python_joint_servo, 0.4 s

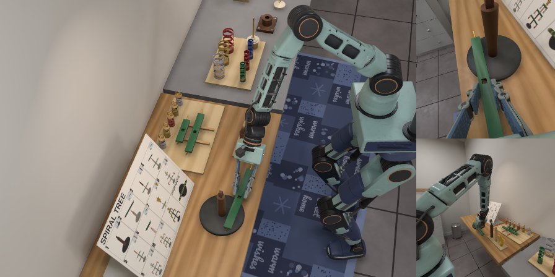R joints 7 48 26 113 -107 -13 -136, 520 265 835, 21 55 -80, 95 -32 3, 27. Torso joints 362. Base. Camera 540 1231 2435, 5 -60 -80, -100 -2 -5
arm.servo_j([0.127, 0.841, 0.455, 1.965, -1.859, -0.225, -2.367])
arm.gripper.move(0.027)
torso.move(0.362)
base.move(0.000, 0.000, 0.000)

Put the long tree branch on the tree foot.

arm.servo_j([0.018, 0.649, 0.321, 2.030, -1.994, -0.353, -2.132])
arm.gripper.move(0.000)
